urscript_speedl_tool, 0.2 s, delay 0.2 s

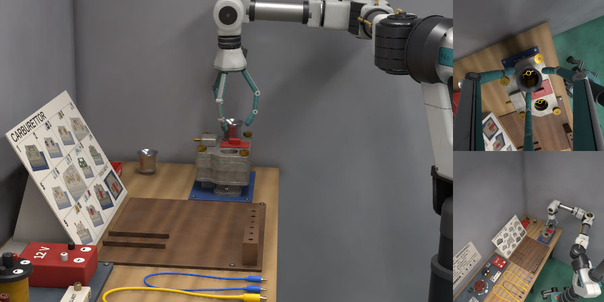R 25 490 1947, 5 100 7, 57 3 -82, 69, tips 0 -41 199, 35 20 200, -35 21 199. Base. Camera 644, 1 28 96, 100 -2 0

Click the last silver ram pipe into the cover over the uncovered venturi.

speedl(in_tool([-0.116, -0.117, 0.001, 0.00, -0.04, 0.18]), a=5)
rq_move(153)
set_thumb([0.000, 0.000, 0.000])
set_index([0.000, 0.000, 0.000])
set_middle([0.000, 0.000, 0.000])
set_base([0.000, 0.000, 0.00])
